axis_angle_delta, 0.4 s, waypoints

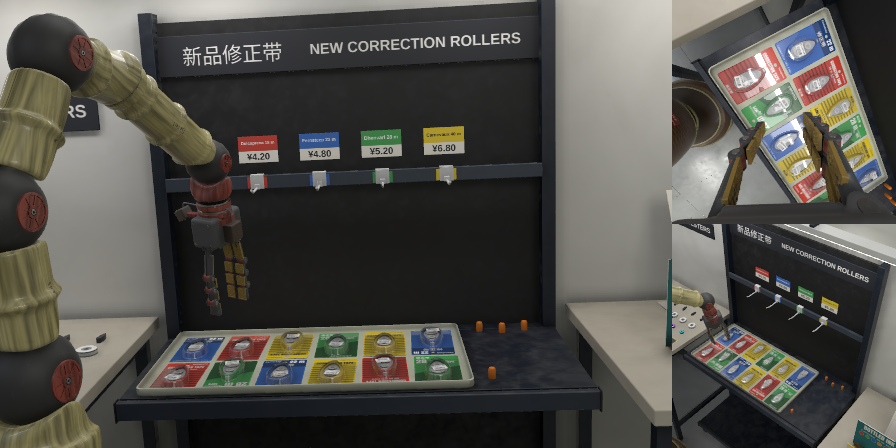R 554 -112 168, 21 1 -98, 91 -36 19, 61. Base. Camera -862 -551 566, 97 15 -18, 14 -99 -5

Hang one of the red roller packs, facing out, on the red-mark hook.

position: 2.5 0.3 -1.0; rotation: 0.22 0.00 -0.97 20.9
base: 0.0 0.0 0.0
